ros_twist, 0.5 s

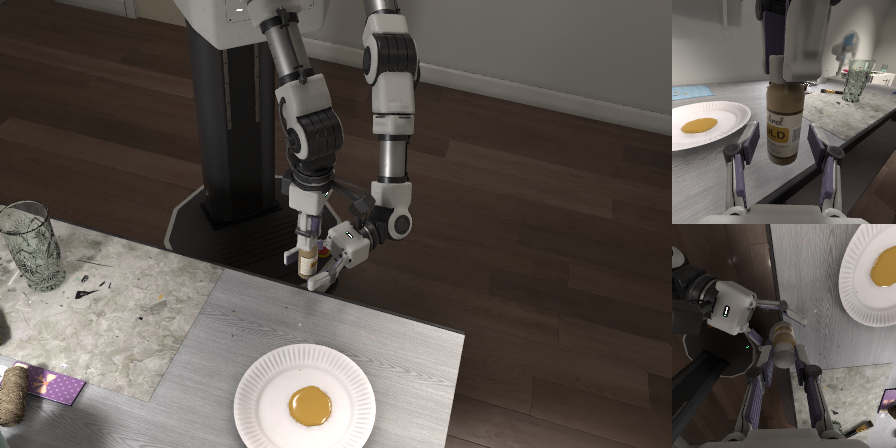R 638 -153 156, 0 0 -100, 64 -77 0, 26. L 639 -166 72, 17 -99 0, -99 -17 1, 62. Camera 1295 -514 939, -60 38 -71, 47 88 7

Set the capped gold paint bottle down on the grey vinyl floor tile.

right_twist: {linear: {x: 0.000, y: 0.000, z: 0.000}, angular: {x: 0.00, y: 0.00, z: 0.00}}
right_gripper: {position: 0.000}
left_twist: {linear: {x: -0.006, y: 0.033, z: 0.004}, angular: {x: 0.00, y: 0.00, z: 0.00}}
left_gripper: {position: 0.062}
